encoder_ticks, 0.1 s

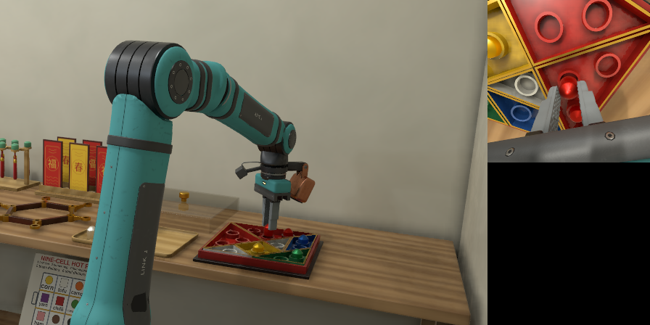R joints -6 5 105 0 70 38, 688 65 60, 0 0 -100, 53 85 0, 24. Camera -536 -620 468, 83 53 -18, 54 -84 7
1981,2104,3240,2048,2845,2479,24

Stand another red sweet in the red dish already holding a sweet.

1980,2105,3241,2048,2843,2480,22
